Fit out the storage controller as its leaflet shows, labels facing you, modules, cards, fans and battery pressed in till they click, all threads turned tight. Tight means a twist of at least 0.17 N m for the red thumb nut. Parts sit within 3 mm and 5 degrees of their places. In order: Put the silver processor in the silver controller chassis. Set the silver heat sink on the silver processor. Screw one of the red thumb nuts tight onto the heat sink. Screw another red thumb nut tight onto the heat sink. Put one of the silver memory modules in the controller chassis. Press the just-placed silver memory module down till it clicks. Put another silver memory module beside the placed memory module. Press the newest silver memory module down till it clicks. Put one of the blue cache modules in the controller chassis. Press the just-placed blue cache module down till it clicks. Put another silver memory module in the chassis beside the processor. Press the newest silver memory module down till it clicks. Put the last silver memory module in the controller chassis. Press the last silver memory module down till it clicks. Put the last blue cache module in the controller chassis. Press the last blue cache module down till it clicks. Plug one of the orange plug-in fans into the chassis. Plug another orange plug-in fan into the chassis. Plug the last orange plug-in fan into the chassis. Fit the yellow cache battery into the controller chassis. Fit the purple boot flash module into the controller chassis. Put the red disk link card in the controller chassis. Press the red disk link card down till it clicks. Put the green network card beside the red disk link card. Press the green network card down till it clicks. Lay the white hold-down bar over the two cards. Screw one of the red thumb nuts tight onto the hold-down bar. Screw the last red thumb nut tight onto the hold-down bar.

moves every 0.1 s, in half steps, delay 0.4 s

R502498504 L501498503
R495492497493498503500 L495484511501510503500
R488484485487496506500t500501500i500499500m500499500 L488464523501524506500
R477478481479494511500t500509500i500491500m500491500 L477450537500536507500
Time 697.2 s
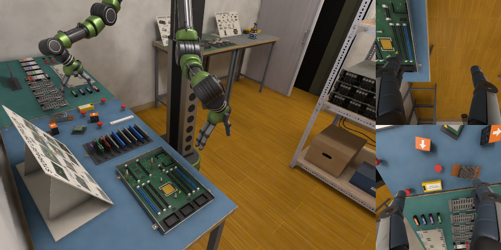C534 R364637517500600500418500442126t500425646i512574647m488574647e390557580 L529633424500600500582500557126t500575645i512426647m488426647e500575500

R467474484474494515500t500512500i500488500m500488500 L467450552502544508500
R458478495472492518500t500511500i500489500m500489500 L461458563502546508500
R454484509471490520500t500510499i500490499m500490499 L456466569501546510500
R451492528474486522500t500511500i500489500m500489500 L455472571501548510500
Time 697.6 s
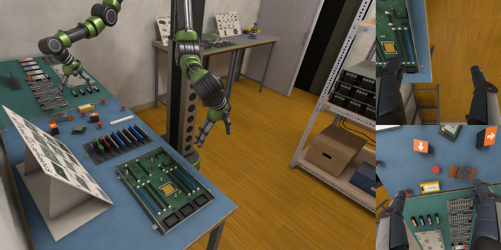C534 R363636515498600496419496442126t500426646i512573647m488573647e391558581 L528630426498600501586501551126t500575645i512426647m488426647e500576501

R450500546476484523500t500511500i500489500m500489500 L454474570501548510500
R450506565480484525500t500512500i500488500m500488500 L455476571501548510500
R450510580484484525500t500511500i500489500m500489500 L455476571498546511500
R452510591488484526500t500511500i500489500m500489500 L454476573497546512500
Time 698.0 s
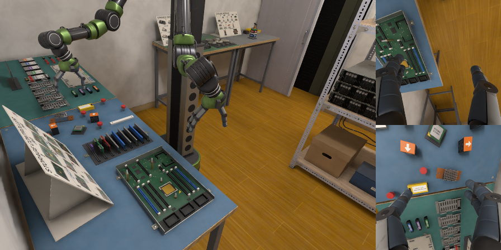C534 R356633514490598481423480440102t500440646i512558647m488558647e392565587 L522624435494600502596505528126t500575645i512426647m488426647e497583512

R458510597492484524500t500511500i500488500m500488500 L452476572497546512500
R463512600498486522500t500512500i500488500m500488500 L452476572497548512500
R468512600501486522500t500512500i500488500m500488500 L454476570497548512500
R470512600504486519500t500512500i500488500m500488500 L454476570497546512500
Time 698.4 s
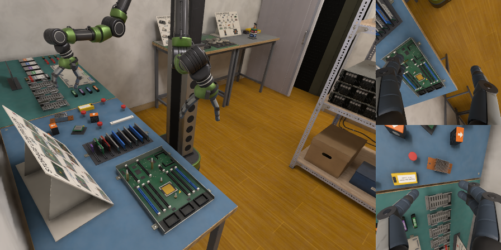C534 R347634523480593469432463436075t500453646i512545647m488545647e395576599 L514620446489599504599511502126t500575645i512426647m488426647e494589524

R472510601505488518500t500505500i500496500m500496500 L454478570495546511500
R474510602508488517500t500513497i500490498m500490498 L454478570494546513500
R475512603511488516500t500505500i500496500m500496500 L455478571494546513500
R477512604513488513500t500513496i500490497m500490497 L455476571494546513500
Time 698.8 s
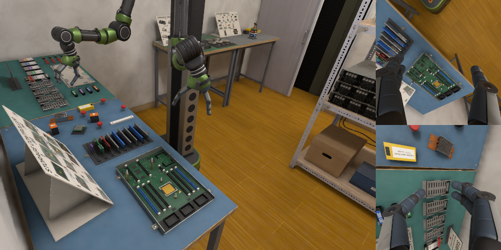C534 R341636539471589465443454432048t500467646i512532647m488532647e400584612 L506616457484599505595517476126t500575645i512426647m488426647e492592536

R478512602516488512500t500525489i500479493m500479493 L454476573494546513500
R478510602518488509500t500507498i500494499m500494499 L452476572491546514500
R478510602521486508500t500491503i500505502m500505502 L454476570491546514500
R478510602523486505500t500483507 L454478570490546515500
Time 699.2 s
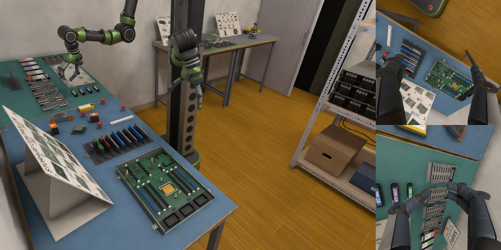C534 R336638555466588466453453426030t500477645i512524646m488524646e405589622 L498613468479597507585522452126t500575645i512426647m488426647e491594548

R478512602524486503500 L454478570490544515500
R477512601524486499500 L464482558493536512500
R475512600525486497500 L479488537
R473512599526484493500
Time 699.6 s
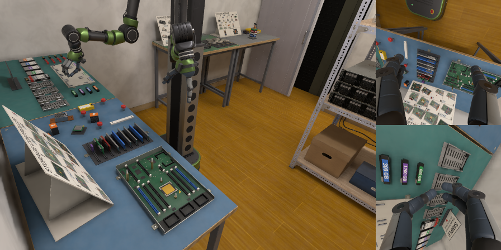C534 R332640571463589472461458418017t500484643i512517645m488517645e409591629 L490609479474596509568525431126t500575645i512426647m488426647e490594559

R473512596526484488500
R469510594527484484500
R469510591524484480500
R467510590523484479500
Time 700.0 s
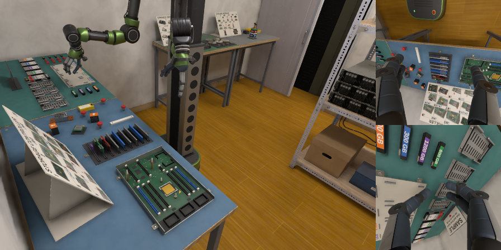C534 R328642587466592481468469410029t500476645i512522646m488522646e410592633 L484606487471595510552525419126t500575645i512426647m488426647e490593569

R466510587520482475500 L501498503
R463512588519482474500
R461510589516480475500
R460512590513480475500
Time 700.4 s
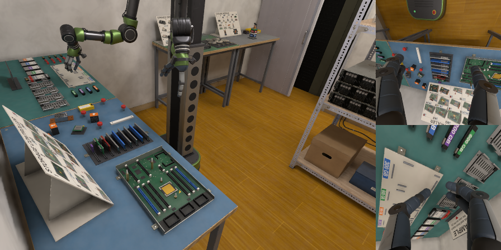C534 R323644602476597491475485404029t500476645i512522646m488522646e407591634 L484606487470595511552525418126t500575645i512426647m488426647e490593570

R462512587510480476500
R468508570507486481500
R482504543505492489500
hold
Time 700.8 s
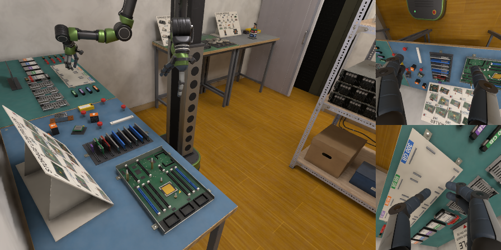C534 R316646616490599499484498401029t500476645i512522646m488522646e400589634 L484606487470595511552525418126t500575645i512426647m488426647e490593570

hold
hold
R502498501
hold
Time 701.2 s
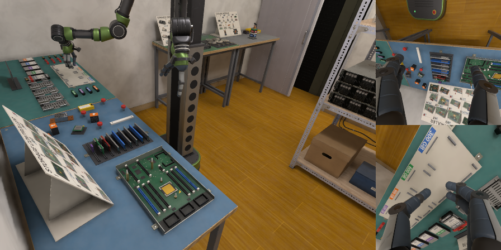C534 R312648627500600503491503400029t500476645i512522646m488522646e392587635 L484606488470595510552525418126t500575645i512426647m488426647e490593570

hold
R502498501
L503500502
hold
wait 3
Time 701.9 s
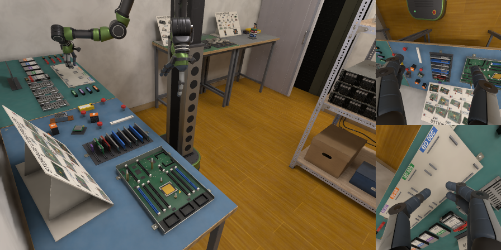C534 R312648627500600503492503400029t500476645i512522646m488522646e392587635 L484606487470595511552525418126t500575645i512426647m488426647e490593570

B500502500
B502507501
B504515503
B505523505
B507531506
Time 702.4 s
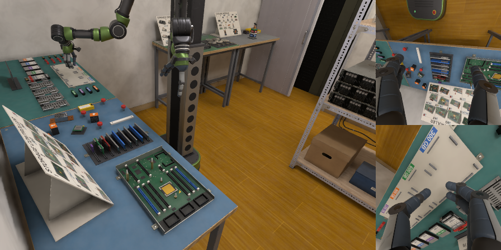C534 R312648627500600503492503400029t500476645i512522646m488522646e392587635 L484606488470595510552525418126t500575645i512426647m488426647e490593570

B509538507
B510544508
B511549509
B512554509
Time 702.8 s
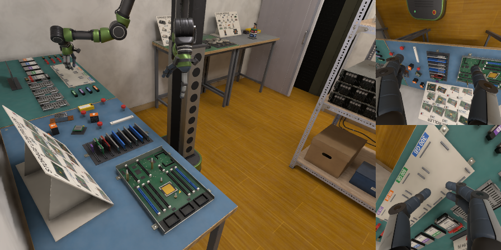C534 R314648619500600503493503400029t500476645i512522646m488522646e394587628 L488606481471595510553525419126t500575645i512426647m488426647e493593565

B513558510
B514562511
B514565512
B515567513
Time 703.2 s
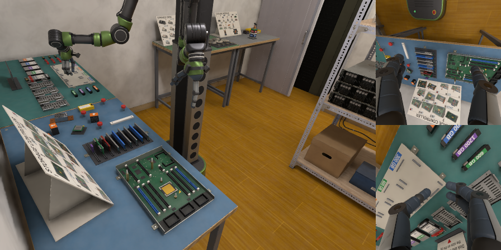C534 R322648595500600503495503400029t500476645i512522646m488522646e401587609 L499606462470595509555525420126t500575645i512426647m488426647e501593547

B515568513
B515568513
B515567512
B515565512
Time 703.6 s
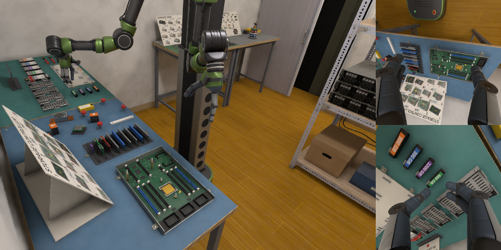C534 R334648564500600503499503400029t500476645i512522646m488522646e412587581 L515606437470595508557525422126t500575645i512426647m488426647e514593523

L501498503 B514563512
B513560511
B513556510
B512552509
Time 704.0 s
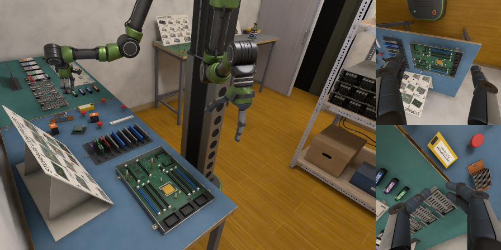C534 R348647531500600504502504400029t500476645i512522646m488522646e425587551 L534607411469595507560525424126t500575645i512426647m488426647e529593497

B510546509
B509540508
B508533506
B506527504
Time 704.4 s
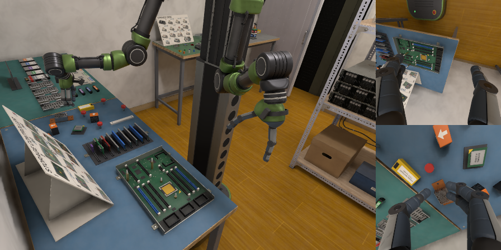C534 R361647502499600504506504400029t500476645i512522646m488522646e438587524 L551607388469595506563525426126t500575645i512426647m488426647e543593473

B504519503
B503511503
hold
hold
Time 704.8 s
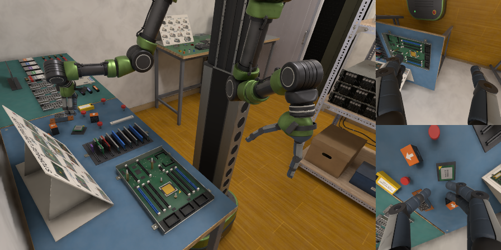C534 R370647484499600504508504400029t500476645i512522646m488522646e447587506 L563607374469595506564525428126t500575645i512426647m488426647e554593458

hold
hold
hold
hold
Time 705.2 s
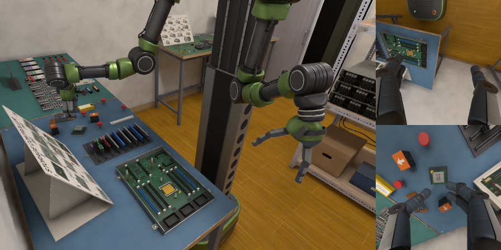C534 R372647479499600504508504400029t500476645i512522646m488522646e450587500 L565607371469595506565525428126t500575645i512426647m488426647e557593453

R503500499 L503502499
R502508501e498510499 L502510501e500510500
R501520503e498522499 L501520503e500522500
R501528503e498530499 L501526503e501530498
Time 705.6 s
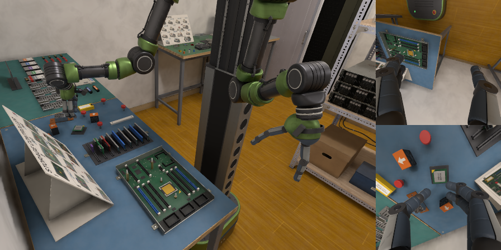C534 R371648480500600503508503400029t500476645i512522646m488522646e450587501 L565606371469595505565525428126t500575645i512426647m488426647e557593453

R502522501e498524499 L501522503e501524498
L502512501
hold
hold
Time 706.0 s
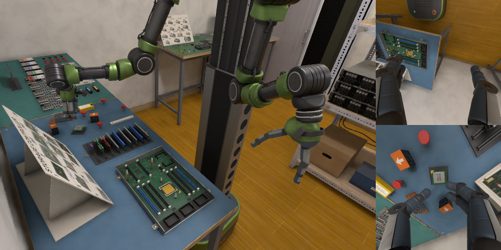C534 R372650480500600503508503400029t500476645i512522646m488522646e450588501 L565608371469595505565525428126t500575645i512426647m488426647e557594453

hold
hold
Ri500501501m500501501
Rt500490503i500510503m500510503
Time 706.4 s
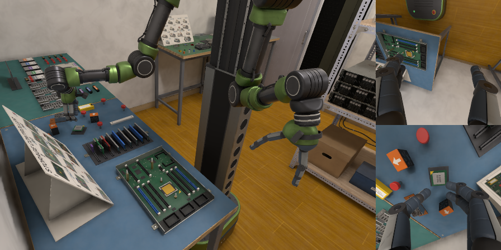C534 R372652479500600503508503400029t500476645i512522646m488522646e450591501 L565611371469595505565525428126t500575645i512426647m488426647e557597453

Rt500472505i500528505m500528505
Rt500458502i500538502m500538502
Rt500459497i500538498m500538498
Rt500472495i500529495m500529495
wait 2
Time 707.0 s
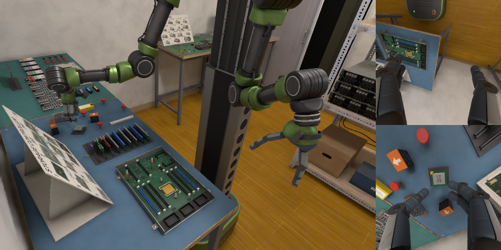C534 R372652480500600503508503400048t500467648i512532649m488532649e450591501 L565611371469595505565525428126t500575645i512426647m488426647e557597453

hold
R502500501t500506500i500494500m500494500
R503502502t500512500i500488500m500488500
R503504502i500488500m500488500
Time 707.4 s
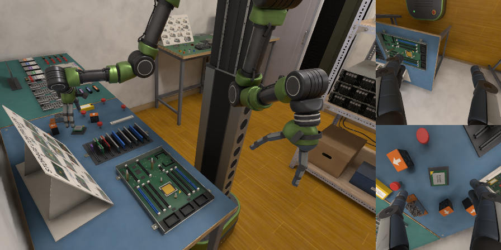C534 R372652480500600503508503400126t500427646i512571647m488571647e450591501 L565611371469595505565525428126t500575645i512426647m488426647e557597453

R503504502t500511500i500489500m500489500
R504504500t500511500i500489500m500489500
R504504500t500511500i500489500m500489500
R504506500t500510500i500489500m500489500
R504506500t500510499i500489498m500489498
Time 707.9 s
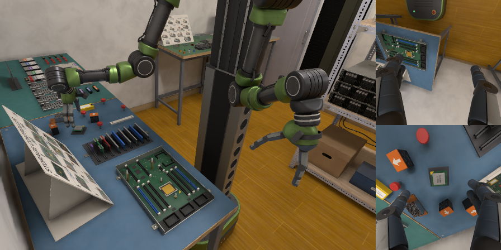C534 R372652480500600503508503400110t500436646i512563647m488563647e450591501 L565611371469595505565525428126t500575645i512426647m488426647e557597453

R504506500t500511495i500488493m500488493
R504506500t500511491i500488489m500488489
Rt500513485i500488486m500488486
R503504502t500512488i500489490m500489490
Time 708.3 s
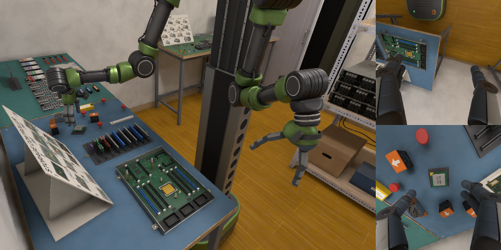C534 R372653480499600503508503400086t500448646i512551647m488551647e450591501 L565611371469595505565525428126t500575645i512426647m488426647e557597453

R503504502t500511492i500490494m500490494
R503506502t500511497i500491498m500491498
R502506501t500506496i500496498m500496498
R502504501t500503499i500497499m500497499
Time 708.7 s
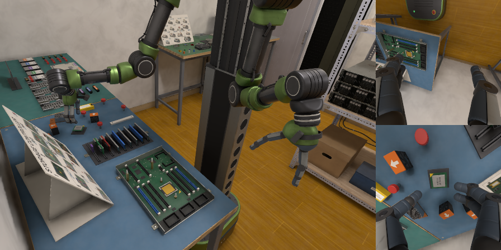C534 R373654480500600503508503400057t500461638i512535637m488535637e450591501 L565611371469595505565525428126t500575645i512426647m488426647e557597453

R502504501t500507497i500494498m500494498
R502504501t500515493i500488496m500488496
R502504501t500502500i500498500m500498500
R502504501t500496503i500503502m500503502
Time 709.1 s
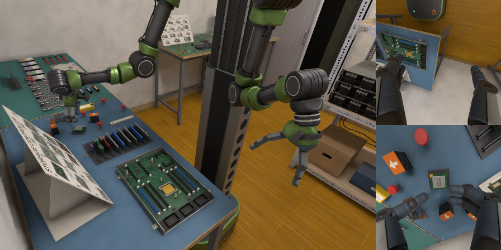C534 R373655480500600503509503400033t500474630i512525631m488525631e450591501 L565611371469595505565525428126t500575645i512426647m488426647e557597453

hold
R502504501
Ri500501500m500501500
R502504501
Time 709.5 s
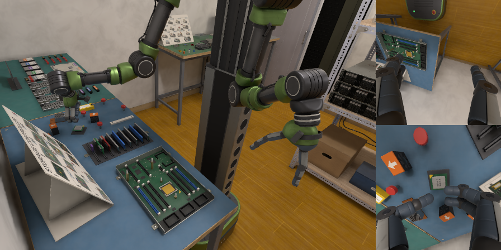C534 R373656480500600503508503400015t500485625i512517628m488517628e450591501 L565611371469595505565525428126t500575645i512426647m488426647e557597453

hold
R502502501
R502502501
R502502501
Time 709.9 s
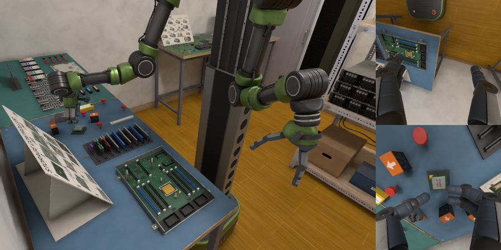C534 R373657480500600503508503400029t500477630i512522631m488522631e450591501 L565611371469595505565525428126t500575645i512426647m488426647e557597453

R502502501
R502502501
R502502501
R502502501
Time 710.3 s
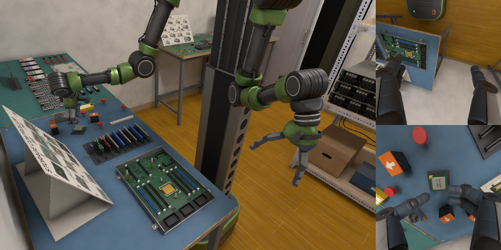C534 R373658480500600503508503400029t500476630i512522630m488522630e450591501 L565611371469595505565525428126t500575645i512426647m488426647e557597453

hold
hold
hold
R499514502
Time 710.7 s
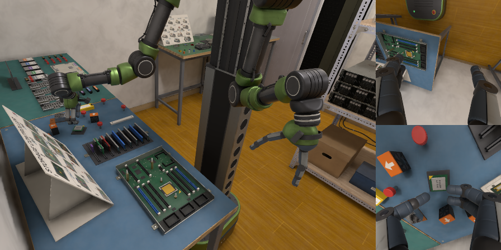C534 R373658480500600503508503400029t500476630i512522630m488522630e450591501 L565611371469595505565525428126t500575645i512426647m488426647e557597453

R499528502500502500500
R500546500
R500556500500502500500
R502554501
R502544501
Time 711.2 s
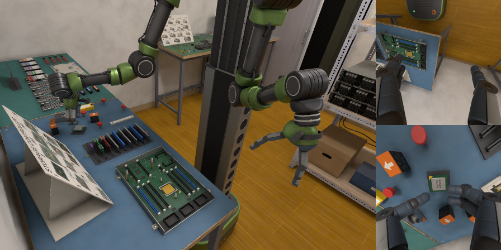C534 R373659480499600503509503400029t500476630i512522630m488522630e450591501 L565611371469595505565525428126t500575645i512426647m488426647e557597453

R502526501
hold
hold
Rt500504500i500496500m500496500
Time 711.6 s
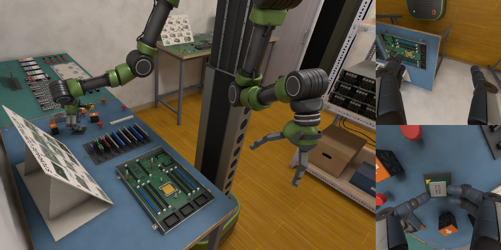C534 R373667479500600504507504400029t500476630i512522630m488522630e448590499 L565611371469595505565525428126t500575645i512426647m488426647e557597453

Rt500505500i500495500m500495500
Rm500498500
Rt500500499i500500499
Rt500502499i500499499m500499499
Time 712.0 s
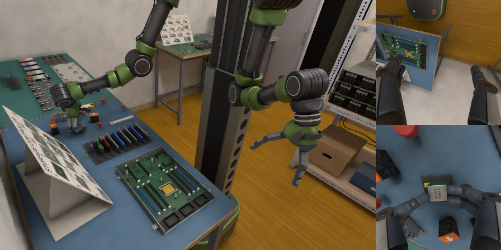C534 R372670479500600504507504400029t500477629i512522630m488522630e447590499 L565611371469595505565525428126t500575645i512426647m488426647e557597453

hold
Rt500503500i500497500m500497500
hold
hold
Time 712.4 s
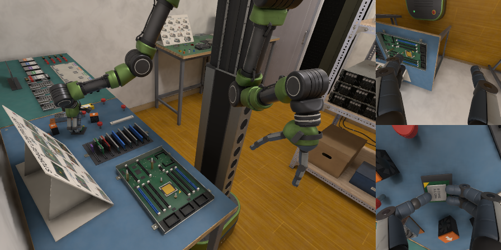C534 R372670479499600504507504400024t500479629i512520630m488520630e447590499 L565611371469595505565525428126t500575645i512426647m488426647e557597453

R503492502
R503478502
R501456498499504502500
R502438489498508506500
R515430469495514511500
R532432449491518518500
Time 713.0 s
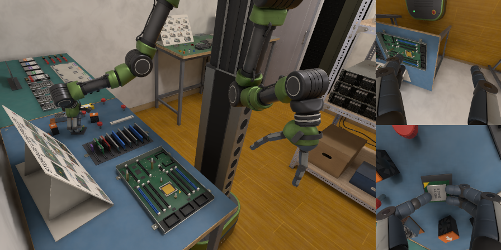C534 R373669479500600504507504400024t500479629i512520631m488520631e447590499 L565611371469595505565525428126t500575645i512426647m488426647e557597453

R554446425486522522500
R575464408481524523500t500504498i500497499m500497498
R590480398476524523500
R601492396473524521500
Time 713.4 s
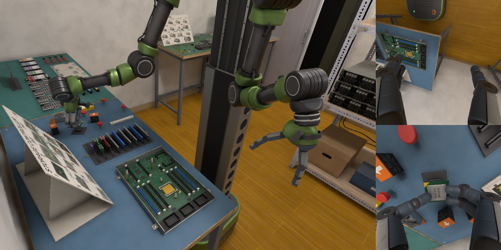C534 R373660477496600502502502400024t500479629i512520631m488520631e450591500 L565611371469595505565525428126t500575645i512426647m488426647e557597453

R608498400470524517500
R613500403466522512500
R616500410465522506500
R620500415467520500500
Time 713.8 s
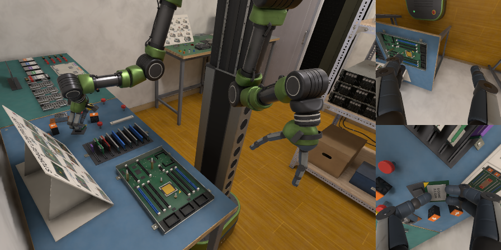C534 R385655462482598493490491401024t500479629i512520631m488520631e459594501 L565611371469595505565525428126t500575645i512426647m488426647e557597453

R624500420468520494500
R626500423471518489500
R627500426475518484500
R630500428478518479500
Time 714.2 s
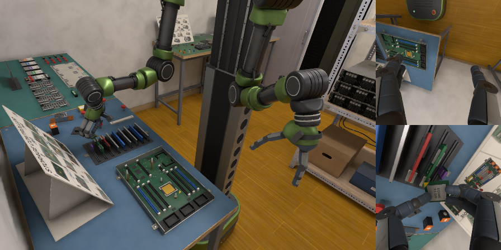C534 R403655446474594479479473406024t500479629i512520631m488520631e470597505 L565611371469595505565525428126t500575645i512426647m488426647e557597453

R630500428480518476500
R631500431484518473500
R629500430488518471500
R629500427491520469500
